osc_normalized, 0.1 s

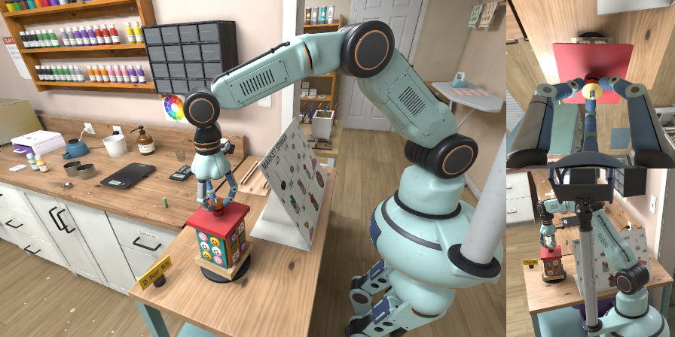R 525 292 225, 0 0 -100, -81 59 0, 26, tips 0 -19 147, 19 11 146, -19 11 146. Base. Camera 239 721 603, 33 -81 -49, -93 -35 -5

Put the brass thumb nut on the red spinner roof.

[-0.004, -0.001, 0.000, -0.003, -0.002, -0.314, 0.85, 0.000, 0.000, 0.000, 0.000, 0.000, 0.000, 0.000, 0.000, 0.000, 0.000, 0.000, 0.000]
